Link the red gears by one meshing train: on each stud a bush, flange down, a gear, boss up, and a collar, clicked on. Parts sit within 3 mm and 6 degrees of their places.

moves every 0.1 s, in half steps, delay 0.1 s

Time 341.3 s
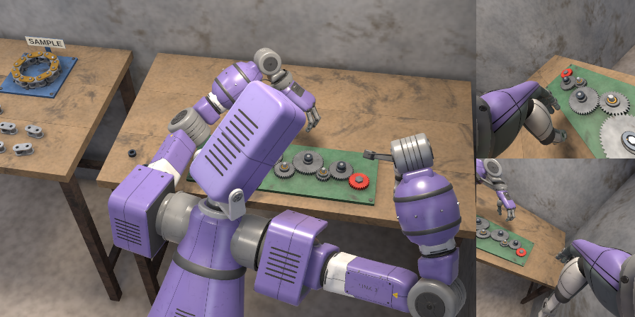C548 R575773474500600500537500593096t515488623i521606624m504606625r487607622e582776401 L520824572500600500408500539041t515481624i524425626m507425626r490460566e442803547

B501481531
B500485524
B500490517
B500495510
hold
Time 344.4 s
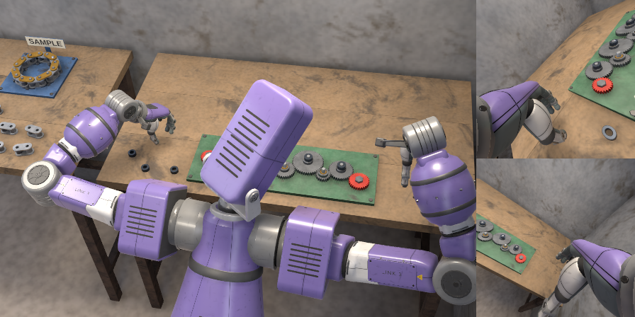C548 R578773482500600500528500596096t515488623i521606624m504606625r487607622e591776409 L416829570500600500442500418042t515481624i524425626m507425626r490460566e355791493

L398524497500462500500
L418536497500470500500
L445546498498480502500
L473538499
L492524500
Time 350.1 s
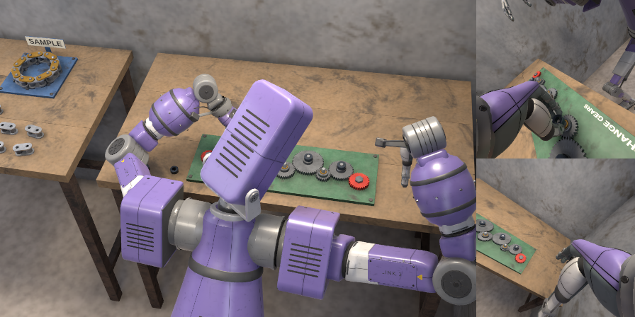C548 R578773482500600500528500596096t515488623i521606624m504606625r487607622e591776409 L478831552500600500410500543016t515470624i524440625m506438625r490458556e399814535

L499508496
L500510498
L500510500
L500512500
L500512500
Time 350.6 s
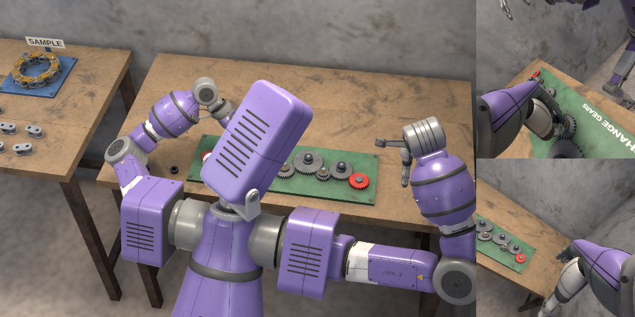C548 R578773482500600500528500596096t515488623i521606624m504606625r487607622e591776409 L478833551500600500410500543016t515470624i523439625m506438626r490457556e399815535

L500512500
L500510500
L500506500
hold
hold
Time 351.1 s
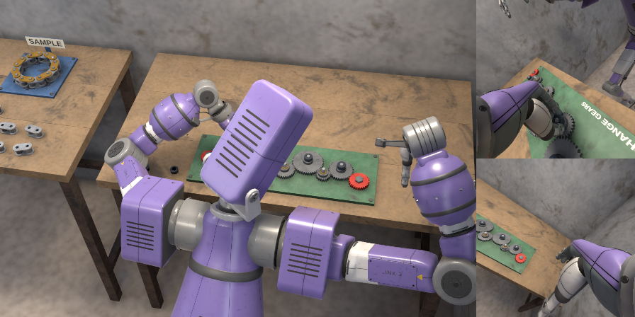C548 R578773482500600500528500596096t515488623i521606624m504606625r487607622e591776409 L478835551500600500410500543016t515470624i523439625m506438626r490457556e398816534

L500500500500502500500t501490497i499505498m500505498
Lt500498500i500501500m500501500
L498498502499500496500t500501500i500499500m500499500
L494494503497498493500t500501500i500498500m500498500
L494490503t500502500i500498500m500498500
L498488502t500502500i500498500m500498500
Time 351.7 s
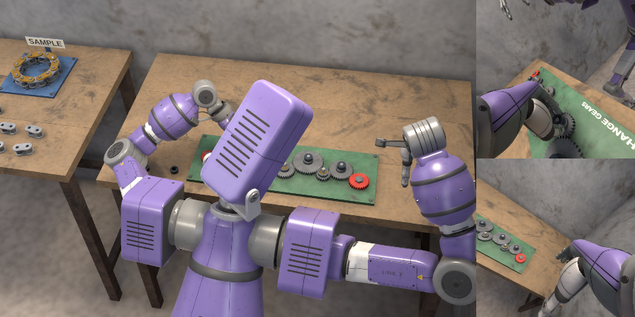C548 R578773482500600500528500596096t515488623i521606624m504606625r487607622e591776409 L478835552502600499410503543020t515472624i524437626m506436626r490457556e398816534

Li500498500m500498500
Li500497500m500497500r500500501
Lr500502505
Lm500499499r500501505
Lt500498500i500504500m501505499r500502509
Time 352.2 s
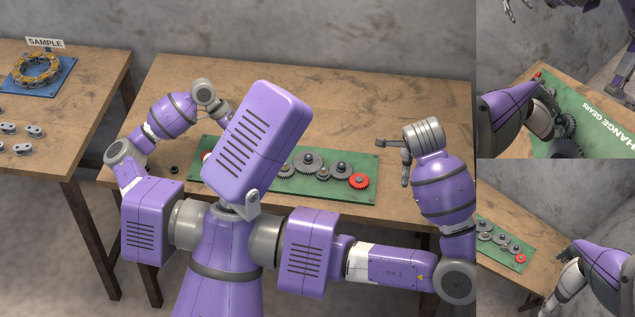C548 R578773482500600500528500596096t515488623i521606624m504606625r487607622e591776409 L478833552503600498410504543025t515473624i524434626m506432626r490457557e398816534

L500500500500502500500t500496501i500506500m501506500
Lt500496500i500506500
Lt500495500i500505500m500505500
Lt500499499i500501499m500501499
Lt500492498i499504498m499504498r500500499
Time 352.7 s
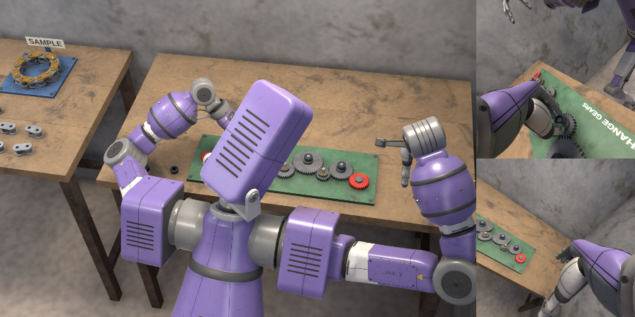C548 R578773482500600500528500596096t515488623i521606624m504606625r487607622e591776409 L478833552503600498410504543016t515469624i524440626m507438626r490459566e398816534

L500502500t500492498m499504498r500500498
L500508500t501492498i500504499m500505498r500500497
L498514500500498500500t501495498m500505498r500500497
L498520500t501494498i500503499r500500497
L498528500t501493498i499504499m500506498r500499498
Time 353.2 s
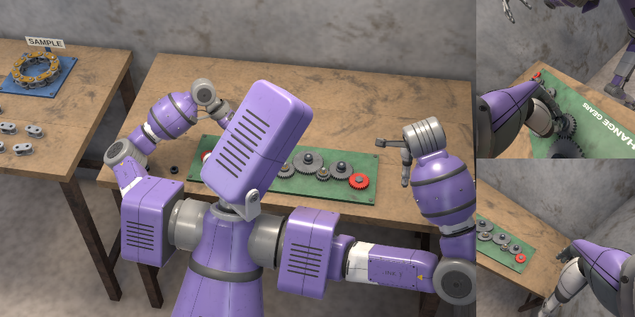C548 R578773482500600500528500596096t515488623i521606624m504606625r487607622e591776409 L478833552504600498410504543007t516463623i524443624m506439625r490459563e398816534

L498528500t501492498r500499498
Lt501491497i499505499m500507497
Lt501490497
Lt501488496i499506498m499508497
L496526501
L496512501t501493498i499502499m500504498r500500501
L496500501t500503500i500496500m500498499r500501504
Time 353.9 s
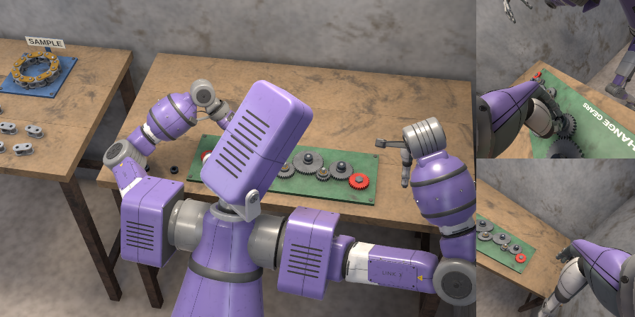C548 R578773482500600500528500596096t515488623i521606624m504606625r487607622e591776409 L478834552504600499410505543007t515463623i523443624m506440625r490458560e397817534

L498496500t500509502i500491501m500494500r500501505
Lt500512502i500491501m500494500r500501505
L500500500503500504500t500508502
L502504500503500507500i500498500r500500501
L502510500
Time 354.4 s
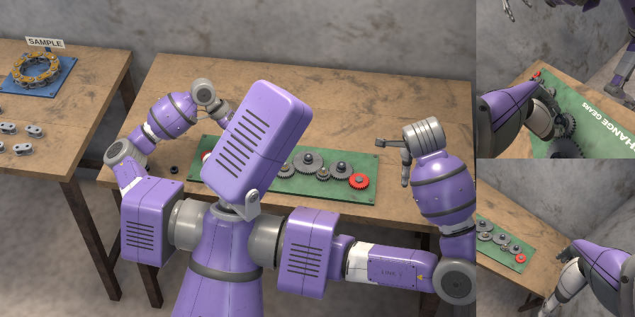C548 R578773482500600500528500596096t515488623i521606624m504606625r487607622e591776409 L478834552501600499409501542025t515473625i523433625m506433625r490460566e398816534

L502514498
L500512500m500501500
L500506500
hold
hold
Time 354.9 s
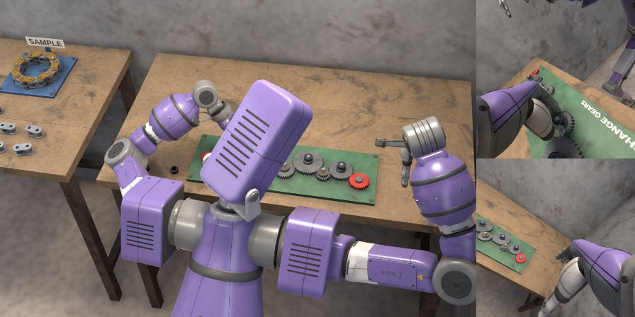C548 R578773482500600500528500596096t515488623i521606624m504606625r487607622e591776409 L478836552500600500410500543025t515473625i523433625m506433625r490460566e398817534

L500500500502502500500t500496499i500502500m500502500
Lt500494499i500504500m500505500
L500500500500502500500t500494500
Lt500499500i500504500m501500500
L498498500t500496499i500502500m500502499r500500499
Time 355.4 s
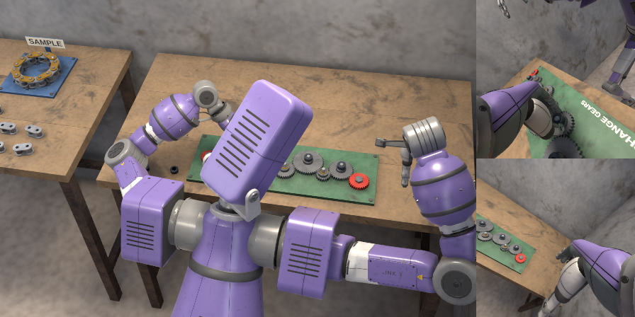C548 R578773482500600500528500596096t515488623i521606624m504606625r487607622e591776409 L478836552500600500410500544019t515470625i524435625m506436626r490460566e398817534

L498498500500498500500t501489496i499504498m500505497r500500497
L500496500t501483494i499507497m499509496
L500496500t501485495r500500497
L500494500i499508498m500509497r500500497
hold
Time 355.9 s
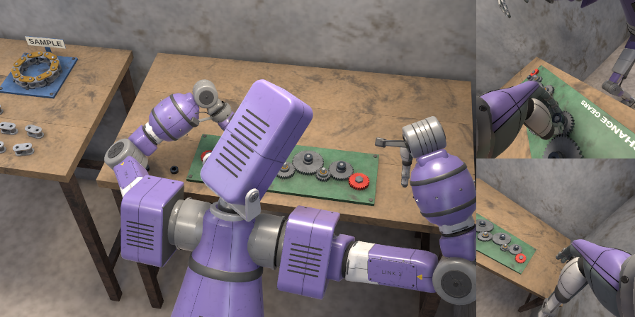C548 R578773482500600500528500596096t515488623i521606624m504606625r487607622e591776409 L478836552500600500410500543017t515468624i524436625m506436625r490460563e398817534

Lr500500497
Lr500500497
L500500500
Lr500499497
hold
hold
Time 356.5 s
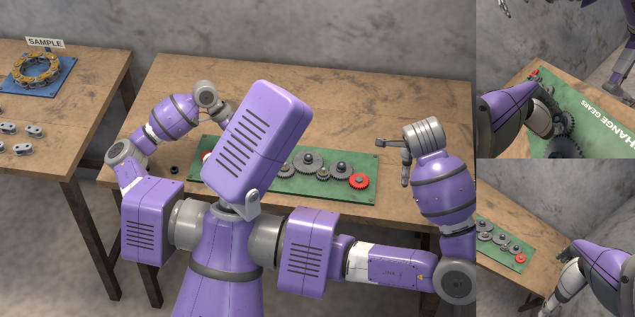C548 R578773482500600500528500596096t515488623i521606624m504606625r487607622e591776409 L478836552500600500410500543017t515468624i524436625m507436625r490459558e398817534

L500500500t502485495r500499499
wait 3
Lt501486496r500499500
L500496500t500493498i499504499m500504498
L500494500500502500500t500501500i500499500m500499500r500501500
Lr500501500
L500494500t500501500i500498500m500498500
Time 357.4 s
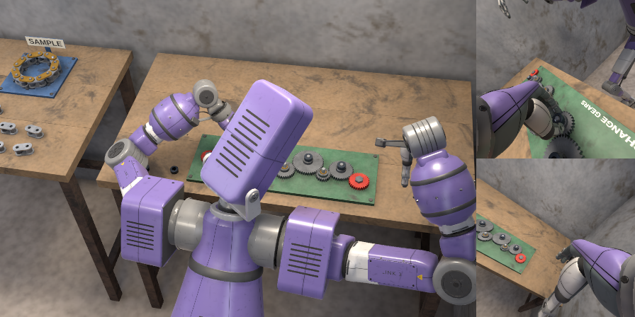C548 R578773482500600500528500596096t515488623i521606624m504606625r487607622e591776409 L478835552500600500410500544020t516470624i524435625m507435626r490458556e398817534

L500484498t500502500i500498500m500498500
L496472499500498500500t500503500i500497500m500497500
L482464501500496500500t500510500i500491500m500492500r500501504
L462468501500492500500t500510500m500492500r500501505
L431478501500488500500r500501507
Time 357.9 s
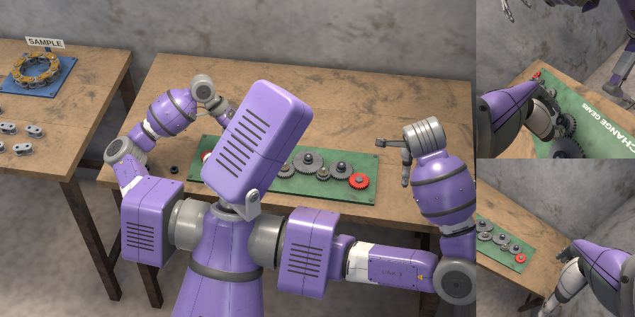C548 R578773482500600500528500596096t515488623i521606624m504606625r487607622e591776409 L476829552500600500409500542032t515476624i524428625m507429626r490459558e398814535

L407490502500486500500r500501506
L393498504498484500500
L393504504498484500500
L393506504500484502500r500500501e414478433
L393506502500484502500r500500501e419468430
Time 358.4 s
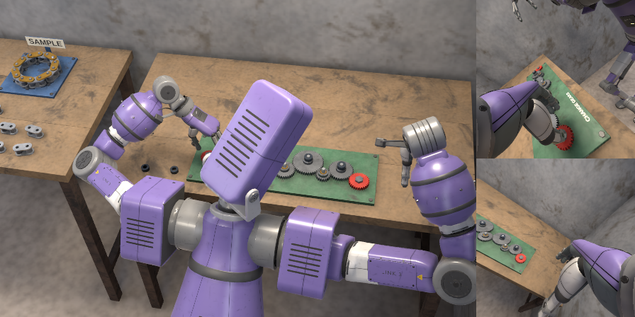C548 R578773482500600500528500596096t515488623i521606624m504606625r487607622e591776409 L451828553501600500404501529041t515481624i524425625m507425626r490460565e379811524

L391506503500484500500e424460425
L393506502498484500500e435458425
L393506504500484502500e440450422
L393508504500484502500e449440424
L395516504500484500500
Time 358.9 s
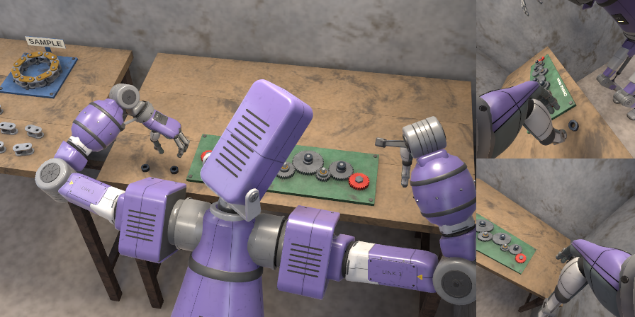C548 R578773482500600500528500596096t515488623i521606624m504606625r487607622e591776409 L423829553500600501401500516041t515481624i524425625m507425626r490460566e361801504

L399526503500484500500
L423540503498488500500
L453544501498494502500
L478538500
L492520500
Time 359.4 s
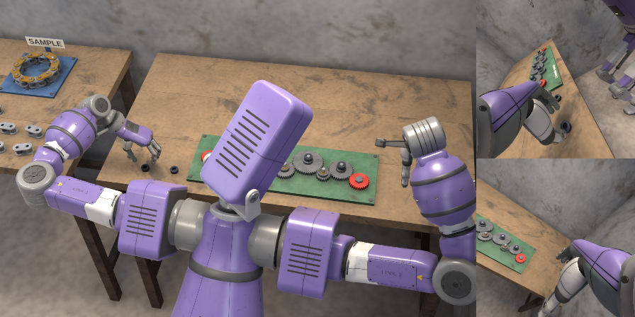C548 R578773482500600500528500596096t515488623i521606624m504606625r487607622e591776409 L404838553500600500400500506041t515481624i524425625m507425626r490460566e354789491

L498508500500498500500
hold
hold
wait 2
L502518500t500495500i500505500m500506499
L504536501t500490500i500511500m500512499
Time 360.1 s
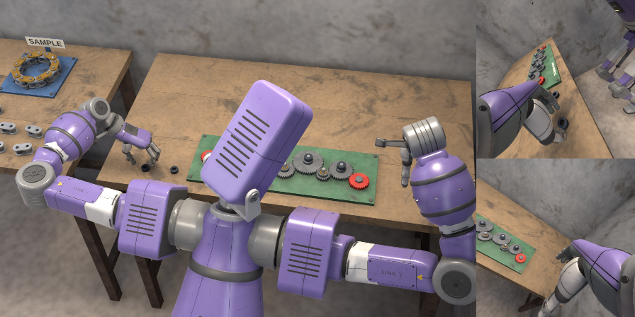C548 R578773482500600500528500596096t515488623i521606624m504606625r487607622e591776409 L404839553500600500400500505041t515481624i524425625m507425626r490460566e354788490

L502534502t500489500i500512500m500512500
L500520500t500490500i500512500m499511500
L500508500t500492500i500505500m499505500
Lt500501500i500501500m500501500
L500502500t500494498i499502499m500503498r500500499
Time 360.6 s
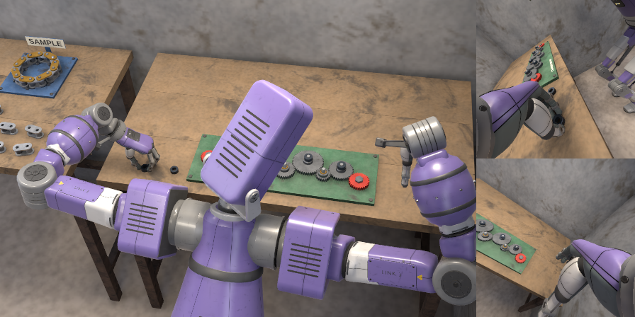C548 R578773482500600500528500596096t515488623i521606624m504606625r487607622e591776409 L404845553500600500400500505018t515471625i524438626m506438626r490460566e354789491

Lt501488496i499505498m500506497r500500497
L500496500t501483495i499507498m500507497
L500488500t501485495r500500497
L500474500t501484495i499508498m499509497r500500497
L502462500
L512446498r500500497
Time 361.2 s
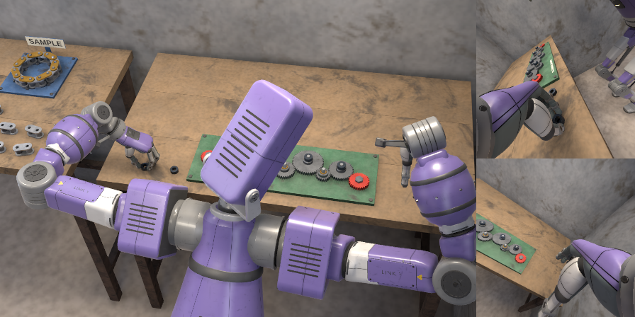C548 R578773482500600500528500596096t515488623i521606624m504606625r487607622e591776409 L404843553500600500400500505016t516469624i524439625m506438625r490460562e354789490

L528440497r500499497
L560444495
L590460491
L608478487r500499498
L615492486
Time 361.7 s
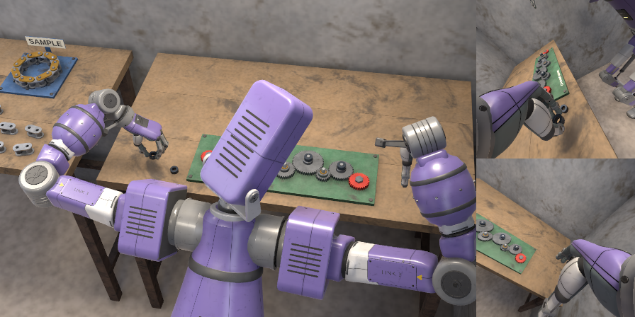C548 R578773482500600500528500596096t515488623i521606624m504606625r487607622e591776409 L415830552500600500400500505016t516470624i524439626m506438625r490459558e355793495

L616498488
L616498488t500485495r500499499
L617500486e561546574
L617500486e567536571
L615500486
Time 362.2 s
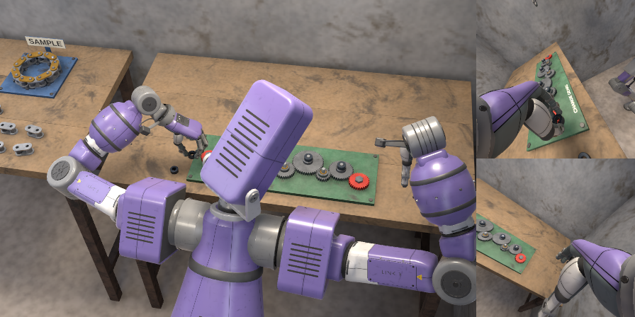C548 R578773482500600500528500596096t515488623i521606624m504606625r487607622e591776409 L445829549499600500400499505016t515470624i524439626m506438625r490457556e367807513

L615500486
L617500486
L616498488
L617498486
L615500486
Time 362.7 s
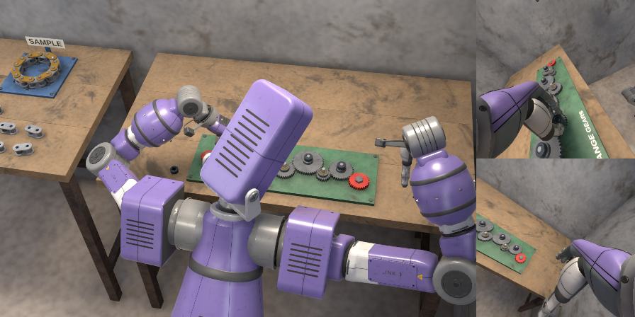C548 R578773482500600500528500596096t515488623i521606624m504606625r487607622e591776409 L475829546499600500400499505016t515470624i524439625m506438625r490457556e389814530

L615500486
L614502488e600496532
L598504489e583494521
L576508492
L542510496
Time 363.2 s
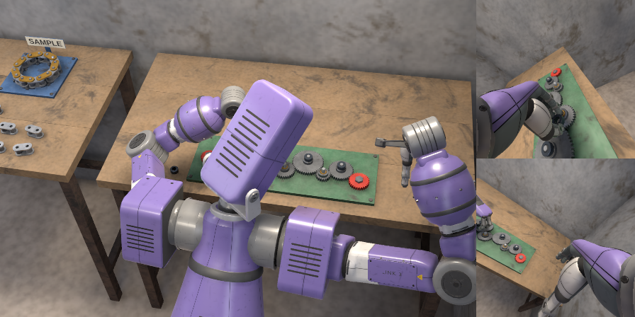C548 R578773482500600500528500596096t515488623i521606624m504606625r487607622e591776409 L504829543499600500400499505016t515470624i524439625m506438625r490457556e415814540

L516510501
L502506502
hold
hold
hold
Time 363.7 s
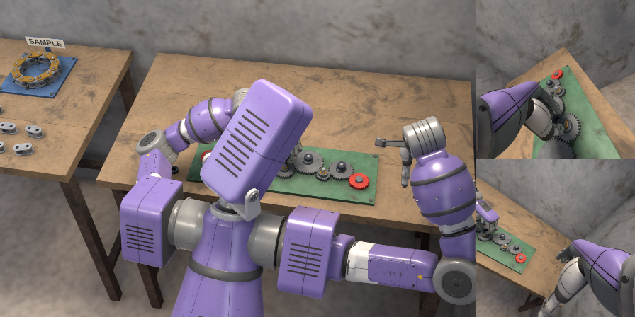C548 R578773482500600500528500596096t515488623i521606624m504606625r487607622e591776409 L510831543500600500400500505016t515470624i524439625m506438625r490457556e420815540

hold
L500502498
L499504496
L499508496i498508497
L498510498
L500512500
L500512500
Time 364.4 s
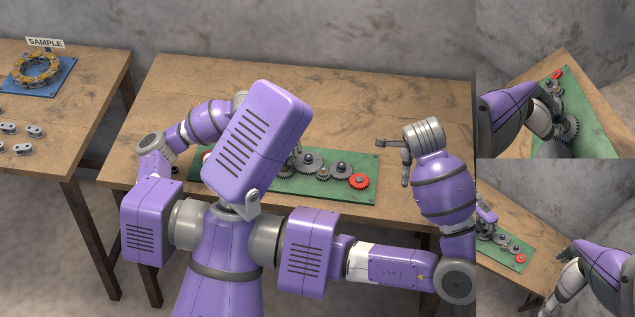C548 R578773482500600500528500596096t515488623i521606624m504606625r487607622e591776409 L509832542500600500400500505016t515470624i523439625m506438625r490457556e419816540

L500514500
L498514500
L500510500
L500506500
hold
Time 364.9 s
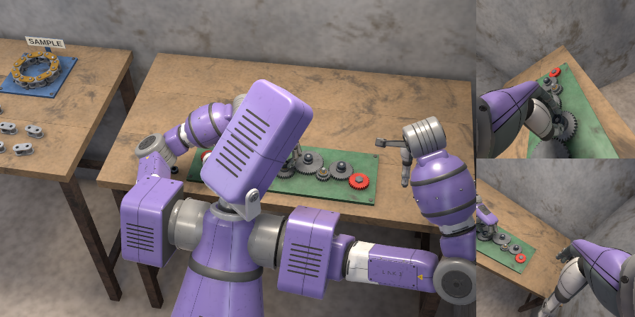C548 R578773482500600500528500596096t515488623i521606624m504606625r487607622e591776409 L509835542500600500400500505016t515470624i523439625m505438625r490457556e419818539

hold
L500500500500502500500t501487497i499507498m500508497
L498500500t500494499i500503499m500503499
L496496501501500496500t500501500i500499500m500499500
L494494501500498492500
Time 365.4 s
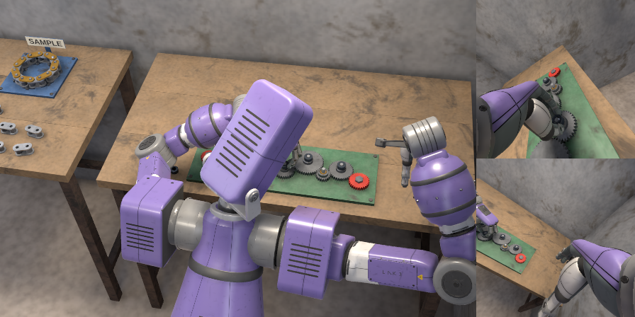C548 R578773482500600500528500596096t515488623i521606624m504606625r487607622e591776409 L509835542500600500400500506017t515471624i523439625m506438625r490457556e419818539

L496490501t500502500i500498500m500499500
L498488500t500502500i500499500m500499500
Li500499500m500498500
L500496500t500501500
Li500497500m500497499r500501504
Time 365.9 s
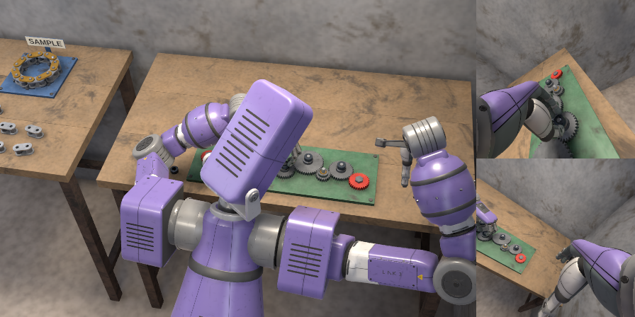C548 R578773482500600500528500596096t515488623i521606624m504606625r487607622e591776409 L509833542504600500400504505022t515473624i524436626m506435626r490457556e417818539

Lr500502506
Lt500498501i500504500m501504500r500502510
L500500500500502498500t500496500r500501507
Lt500495500i500506500
Lt500495500i500504500m500505500
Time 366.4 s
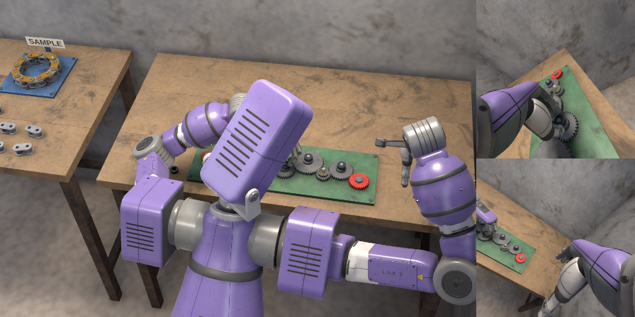C548 R578773482500600500528500596096t515488623i521606624m504606625r487607622e591776409 L509833542504600500400504505020t515472624i524437626m506436626r490460565e417818539

Lt500496500
Lt500498499i500503499m500503499
L500502500t501490497i499506498m500506497r500500498
L498508500i499506498r500500497
L498514500t501495499i499503499m499505498
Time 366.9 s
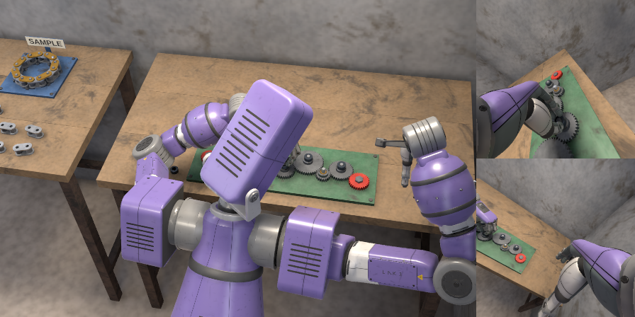C548 R578773482500600500528500596096t515488623i521606624m504606625r487607622e591776409 L509833542505600500400505506009t515465623i523443625m507439626r490459566e417818539

L498524500t501495498m499505497r500500497
L498530500t501494498i499504499r500500497
L498530500t501492497i499505498m500506497
L498530502499498504500t502488496i499507498m500508497r500500497
Lt503483493i499509496m500511495
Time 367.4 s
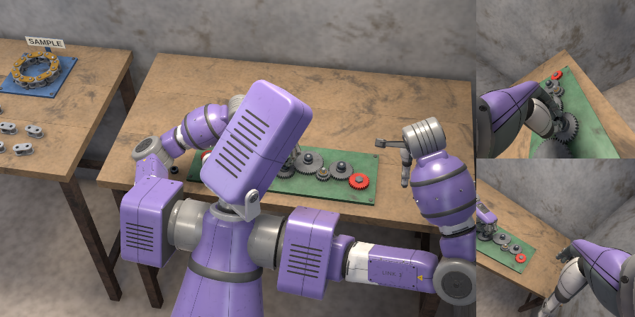C548 R578772482500600500528500596096t515488623i521606624m504606625r487607622e591776409 L509834542506600500400506505007t515464623i523443625m506439625r490459561e416819538

L496530501499500504500t503480492i498511496m499512494r500499497
L496528501i498510496
L496514501t502487495i499506497m499508496r500500501
L496500503t501500500i500497500m501500499r500501505
L498496502t500509502i501491501m501494500r500500507
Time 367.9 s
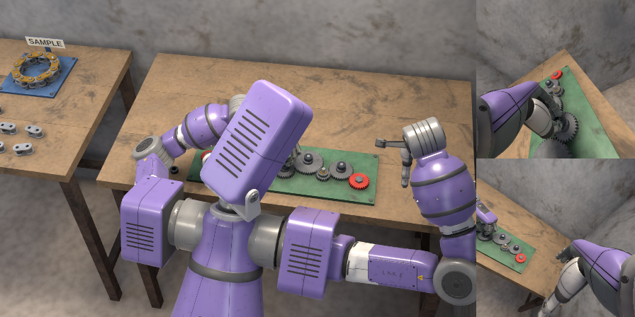C548 R578773482500600500528500596096t515488623i521606624m504606625r487607622e591776409 L509834542505600500400505505007t515463622i523443624m505439625r490459559e417819539

L498496500t500511502i500490501m501494500r500501506
L500500498501500504500m500494501
L500504500502500508500i500497500m500498500
L502510500t500501500r500500501
L502516500
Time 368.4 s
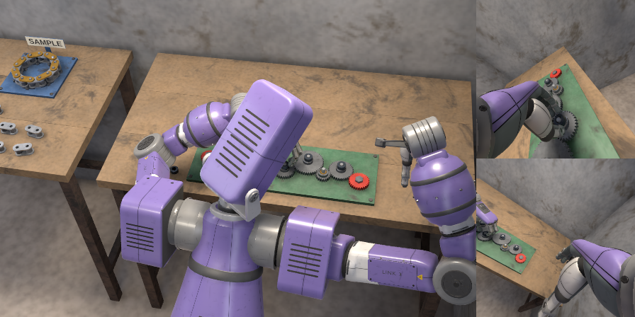C548 R578773482500600500528500596096t515488623i521606624m504606625r487607622e591776409 L509834542501600500400501505026t515473624i524433625m506433625r490460566e418818539

hold
L500506500
hold
hold
Lt500498500i500502500m500502500
L500500500500502500500t500495500i500504500m500504500
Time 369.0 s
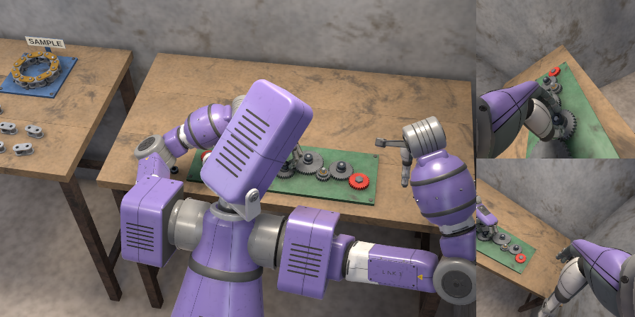C548 R578773482500600500528500596096t515488623i521606624m504606625r487607622e591776409 L509836542500600500400500505025t515473624i524433625m506433625r490460566e418818539

Li500504500
Lt500496500i500504500m500499500
L500498500t500499500i500501500m500501500
L498496500500498500500t501492498i499504499m500504499r500500498
Lt501489496i499505498m500506498r500500497
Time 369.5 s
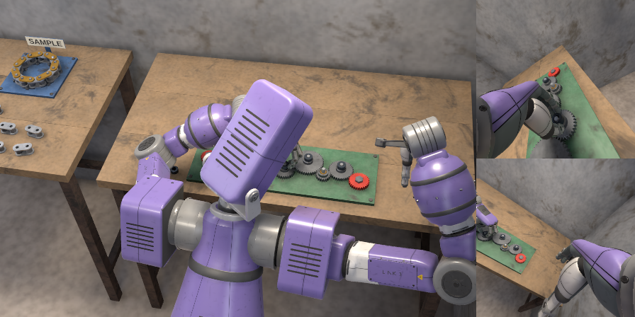C548 R578773482500600500528500596096t515488623i521606624m504606625r487607622e591776409 L509836542500600500400500506020t515470625i524436626m506435625r490460566e418818539

L500496500i499506498
Lt501489497i499507498m499507498r500500497
Lt501488496m499507497r500500497
Lt501486496i499508498m499508497
Lr500500497
L500500500t501485496i499508498m500508497
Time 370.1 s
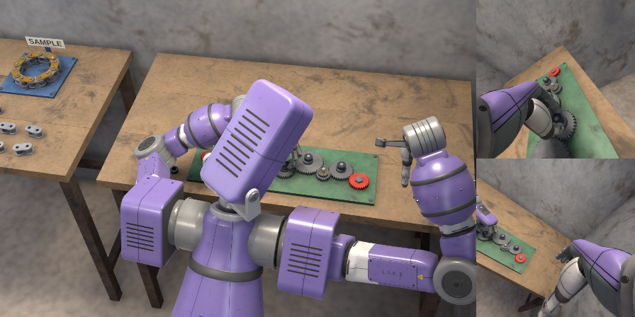C548 R578773482500600500528500596096t515488623i521606624m504606625r487607622e591776409 L509835542500600500400500505017t516468624i524437625m506436625r490460560e418818539

Lt500485495i499509497m500509497r500499497
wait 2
L500498500t500487496i498507498m500507497r500499499
L498496502500502500500t500494499i499503500m500503499
Lt500501500i500499500m500499500r500500501
L500494502m500499500r500501501
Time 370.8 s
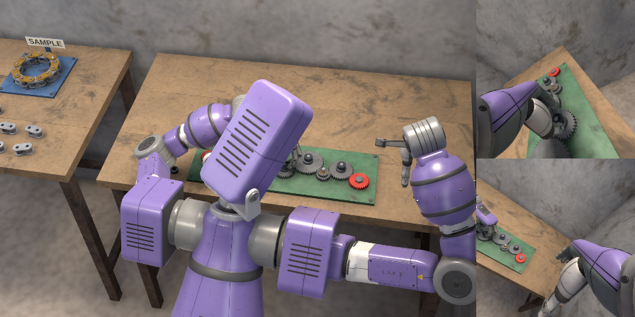C548 R578773482500600500528500596096t515488623i521606624m504606625r487607622e591776409 L509835542500600500400500506018t516469624i524436626m506436626r490458557e418818539

L500482500t500502500i500499500m500498500
L496470501500498500500t500502500i500498500m500498500
L482466501498492502500t500504500i500495500m500496500r500500501
L464468503498488500500t500510500i500490500m500491500r500501504
L434478507500480500500t499510500r500501506
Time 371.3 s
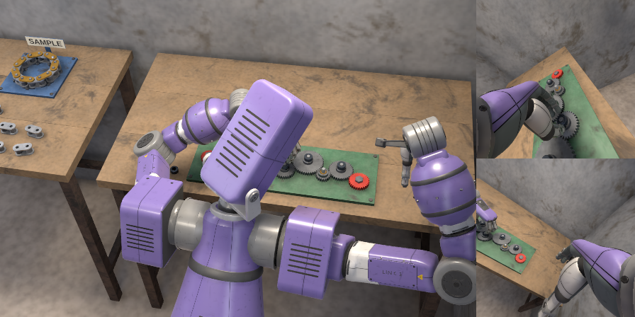C548 R578773482500600500528500596096t515488623i521606624m504606625r487607622e591776409 L507829543500600500400500502025t516473624i524432626m506432626r490459559e418816540

L408488510500472500500r500500506
L396498510500466500500
L396502510500466500500
L396506510500466502500r500500501
L394506510498466502500
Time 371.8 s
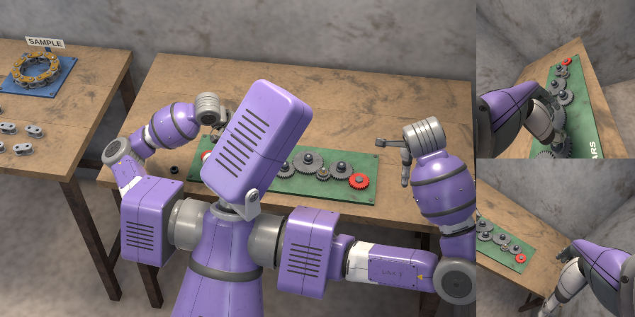C548 R578773482500600500528500596096t515488623i521606624m504606625r487607622e591776409 L483828545501600501403501476041t515481624i524425626m506425626r490460565e397815534

L396506510498468500500
L394504512500468500500e396468426
L394504512500466500500e401456417
L394504510500466502500
L396506510498466502500
